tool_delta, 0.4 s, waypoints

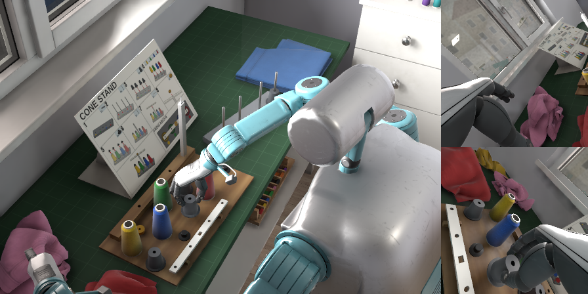R -80 1218 1076, -1 100 0, -100 -1 -6, 25, tips 15 26 124, 24 66 125, 6 67 125. L -348 1037 690, -19 93 31, 53 36 -77, 96, tips 15 12 123, 21 -106 124, 4 -106 125. Base. Camera 2034, 0 69 73, 100 0 0

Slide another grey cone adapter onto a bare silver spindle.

R500500495500500500485t501517496i498492498m500491497
